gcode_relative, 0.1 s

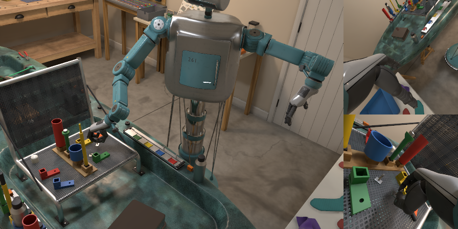R 493 -426 34, 5 -6 -100, 12 -99 7, 0, tips 18 36 106, 19 53 108, 7 44 70. L 431 460 355, -23 20 -95, -73 61 31, 96, tips 15 12 123, 21 -106 124, 4 -106 125. Base. Camera 1650 159 1066, -82 -15 -55, -23 97 6

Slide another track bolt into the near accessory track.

T1 G91 G1 X0.0 Y0.4 Z1.2 A0.0 B0.0 C0.0 S0.2
T1 M100 (index) -0.5 -1.3 -0.6
T1 M100 (middle) 0.0 0.0 -1.8
